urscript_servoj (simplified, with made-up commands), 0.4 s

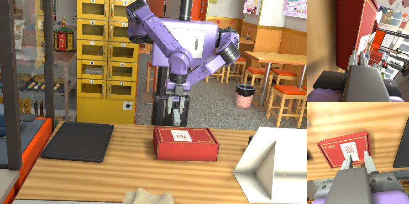R joints 119 7 34 73 -20 -70 55, 590 -109 212, 0 0 -100, 0 -100 0, 36. L joints 87 -13 45 101 -13 114 13, 435 -62 99, 91 0 -42, 42 0 91, 10. Torso joints 817. Base. Camera 1774 -346 650, -94 12 -32, 10 99 8
right: servoj([2.0788, 0.1249, 0.6002, 1.2660, -0.3533, -1.2182, 0.9582])
right: rq_move(157)
left: servoj([1.5204, -0.2238, 0.7921, 1.7662, -0.2325, 1.9976, 0.2210])
left: rq_move(228)
set_torso([0.817])
set_base([0.000, 0.000, 0.0000])

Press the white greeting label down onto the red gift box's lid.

right: servoj([1.9084, 0.0053, 0.5853, 1.1610, -0.4020, -1.0994, 0.9635])
left: servoj([1.3808, -0.2339, 0.7513, 1.6557, -0.3175, 1.9954, 0.2161])
set_base([0.000, 0.000, -0.0001])
